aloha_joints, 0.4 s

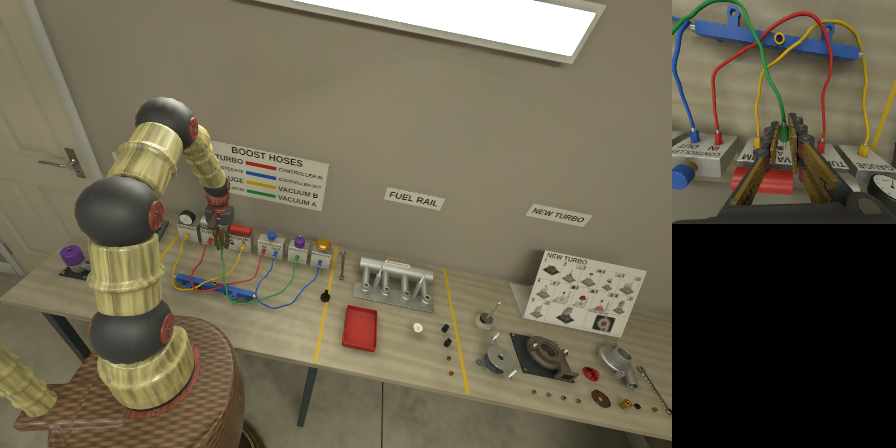R joints 3 21 46 80 1 33 1, 600 -28 964, 0 1 -100, 8 100 1, 14. Torso joints 373. Base. Camera -298 -264 1867, 75 -16 -64, -9 -98 15
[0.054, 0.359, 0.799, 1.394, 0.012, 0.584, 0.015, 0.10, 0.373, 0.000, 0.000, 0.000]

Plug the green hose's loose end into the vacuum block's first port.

[0.060, 0.497, 0.802, 1.293, 0.010, 0.532, 0.119, 0.00, 0.373, 0.000, 0.000, 0.000]
